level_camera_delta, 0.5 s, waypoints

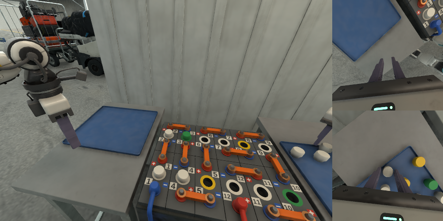R 668 428 385, 18 98 12, 56 0 -83, 50. L -296 313 306, 0 100 0, 73 0 -68, 30. Base. Camera 464, 0 54 84, 100 0 0

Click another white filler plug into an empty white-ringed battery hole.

R500500500500500500477 L500500500500500500500 B500500500
